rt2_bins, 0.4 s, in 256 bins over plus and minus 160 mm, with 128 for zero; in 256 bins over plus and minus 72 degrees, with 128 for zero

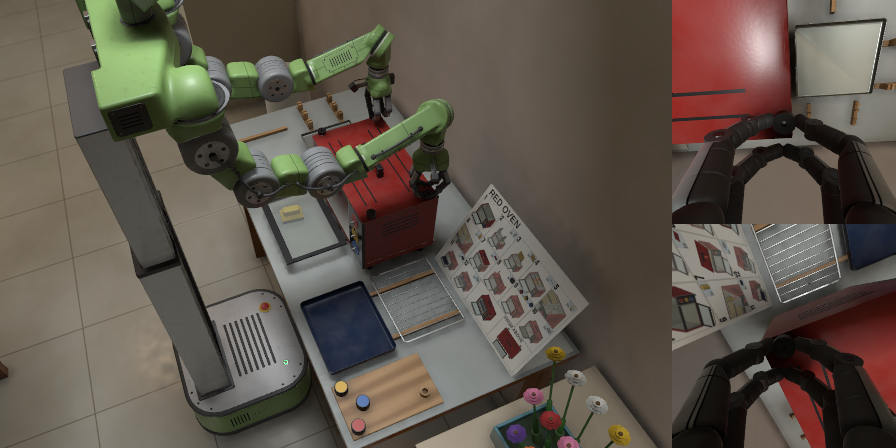R 624 -190 259, 0 -1 -100, -94 34 0, 19, tips 19 -17 147, 18 18 147, -18 7 143, -18 -7 143. L 633 154 258, 1 0 -100, 9 100 0, 18, tips 18 17 146, 18 -17 146, -18 -6 141, -18 5 141. Base. Camera 30 -1133 1442, 21 60 -77, 93 -37 -5

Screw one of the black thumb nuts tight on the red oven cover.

0 136 119 128 128 128 40 247 128 128 128 128 130 129 128 128 128 128 128 128 122 118 128 128 128 39 247 128 128 128 128 128 128 128 128 128 128 128 128 128 128 128
